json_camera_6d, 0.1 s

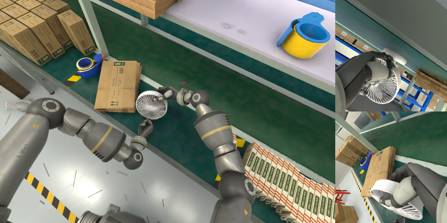R -55 -68 674, -96 26 14, -4 -61 79, 36, tips 14 12 104, 18 60 105, 4 61 105, -10 60 102, -22 58 92. L -123 31 716, -39 -82 42, -82 10 -57, 0, tips 28 -65 79, 27 -88 103, 4 -34 54, -8 -32 50, -19 -31 46. Camera 710, 5 -47 -88
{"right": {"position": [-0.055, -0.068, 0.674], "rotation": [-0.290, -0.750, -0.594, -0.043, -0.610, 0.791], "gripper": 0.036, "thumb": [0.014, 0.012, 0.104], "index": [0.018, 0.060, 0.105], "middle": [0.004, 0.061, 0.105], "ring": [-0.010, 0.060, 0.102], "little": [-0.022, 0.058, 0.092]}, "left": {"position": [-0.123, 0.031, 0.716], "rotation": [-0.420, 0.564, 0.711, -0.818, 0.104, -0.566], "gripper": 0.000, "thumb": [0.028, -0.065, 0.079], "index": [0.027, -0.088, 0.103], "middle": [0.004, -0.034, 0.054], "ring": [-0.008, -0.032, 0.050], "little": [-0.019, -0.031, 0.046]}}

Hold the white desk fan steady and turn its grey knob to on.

{"right": {"position": [-0.054, -0.068, 0.673], "rotation": [-0.293, -0.753, -0.589, -0.047, -0.604, 0.795], "gripper": 0.036, "thumb": [0.015, 0.013, 0.104], "index": [0.018, 0.061, 0.105], "middle": [0.003, 0.061, 0.105], "ring": [-0.010, 0.061, 0.102], "little": [-0.023, 0.059, 0.092]}, "left": {"position": [-0.122, 0.045, 0.707], "rotation": [-0.422, 0.564, 0.710, -0.816, 0.105, -0.569], "gripper": 0.000, "thumb": [0.028, -0.066, 0.080], "index": [0.025, -0.091, 0.103], "middle": [0.004, -0.034, 0.053], "ring": [-0.008, -0.032, 0.050], "little": [-0.019, -0.031, 0.045]}}
